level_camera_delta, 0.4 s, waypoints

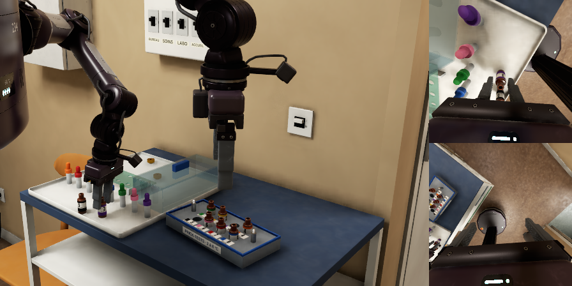R 17 266 700, 0 100 0, 5 0 -100, 110. L -290 570 1212, -13 99 5, -40 0 -92, 33. Base. Camera 620, 1 31 95, 100 -2 0

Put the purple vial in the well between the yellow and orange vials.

R500500500500500500500 L500507500500500500500 B500500500
